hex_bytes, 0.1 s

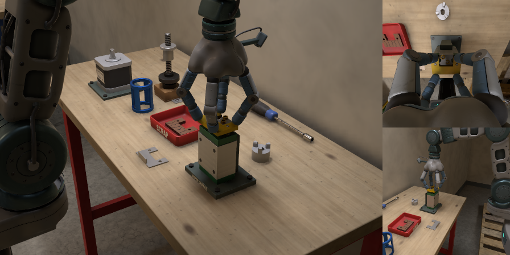R 47 425 794, 0 100 0, -24 0 -97, 57, tips 0 -38 157, 38 0 157, 0 38 157, -38 0 157. Camera 1396, 0 50 87, 100 1 0

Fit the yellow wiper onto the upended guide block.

8007FF81B800800800BCE800800800800800800800800800800800800
